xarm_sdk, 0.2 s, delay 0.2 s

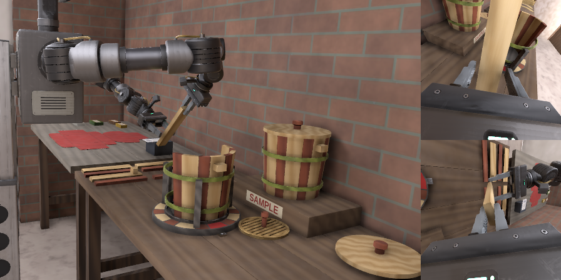R 525 -36 1116, -23 60 -77, -28 71 64, 16. L 488 64 1009, 32 -85 -41, -94 -35 0, 62. Base. Camera -69 -1456 1311, 44 88 -20, 90 -44 6
right.set_servo_cartesian([524.6, -36.1, 1115.6, 140.0, 0.4, -159.0])
right.set_gripper_position(120)
left.set_servo_cartesian([487.7, 63.7, 1008.6, -179.7, -66.1, -69.5])
left.set_gripper_position(478)
base.move(0.0, 0.0, 0.0)

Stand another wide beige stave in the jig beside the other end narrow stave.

right.set_servo_cartesian([499.0, -67.5, 1143.4, 149.6, 6.5, -148.7])
right.set_gripper_position(3)
left.set_servo_cartesian([465.1, 97.8, 1003.7, -192.6, -57.5, -53.5])
